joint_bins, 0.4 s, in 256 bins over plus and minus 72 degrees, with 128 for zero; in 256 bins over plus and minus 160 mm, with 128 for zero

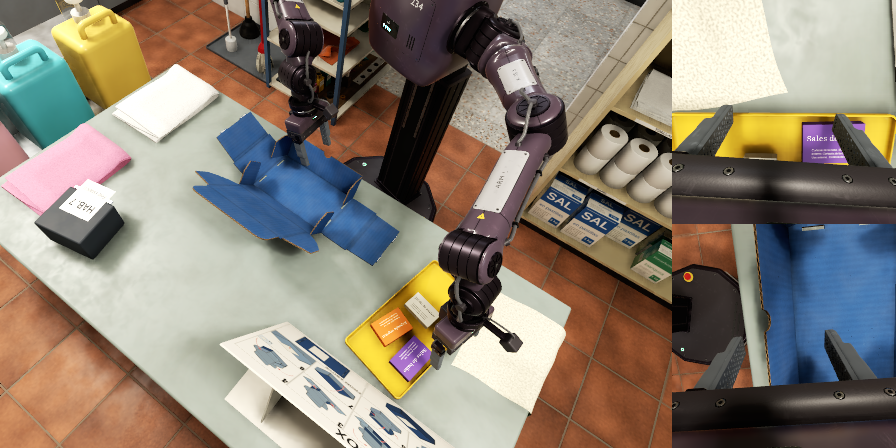R joints 108 13 -109 95 -56 22 73, 446 73 934, -8 29 -95, 97 25 -1, 80. L joints 110 52 -137 43 -75 18 -10, 523 637 928, -1 23 -97, 100 -2 -2, 100. Torso joints 690. Base. Camera 916 622 1749, -39 -36 -85, -78 62 9

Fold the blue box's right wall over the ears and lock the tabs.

124 127 125 127 131 124 126 169 109 126 137 115 136 128 132 232 128 128 128 128
